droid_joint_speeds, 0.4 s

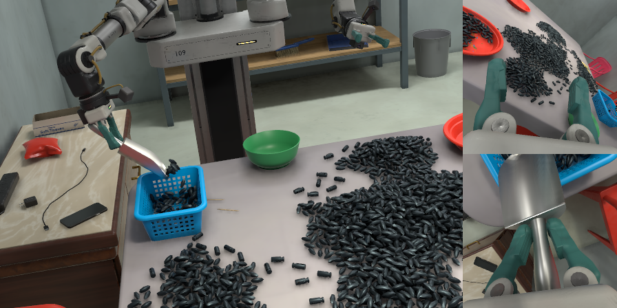R joints 0 79 -53 37 -113 -82 -111, 627 -288 194, 7 23 -97, 98 -20 2, 16. L joints 130 59 41 139 86 51 14, 289 424 232, 99 10 -8, 12 -93 36, 72. Torso joints 642. Camera 1940 -99 717, -91 5 -42, 11 99 -13

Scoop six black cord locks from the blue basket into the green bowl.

[0.12, -0.13, 0.21, 0.47, 0.28, -0.01, -0.03, 1.00, 0.00, 0.00, 0.00, 0.00, 0.00, 0.00, 0.00, 0.00, 0.000]
